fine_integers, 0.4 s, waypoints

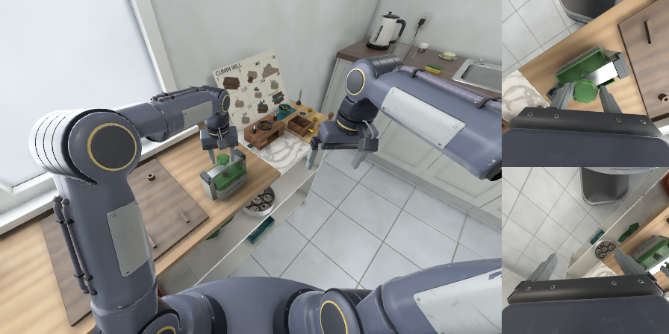R 386 -224 264, 0 0 -100, 0 100 0, 110. L 519 84 149, 0 0 -100, -16 99 0, 55. Base. Camera 51 -3 643, 66 -2 -76, -2 -100 0
38556,-22422,26405,-22,-31403,-9,11000,51856,8382,14866,2474,-31301,18,5489,0,0,0

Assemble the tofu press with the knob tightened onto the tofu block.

38555,-22429,26402,-22,-31414,-6,11000,51867,8386,14905,16376,-26779,2,5489,0,-2,0
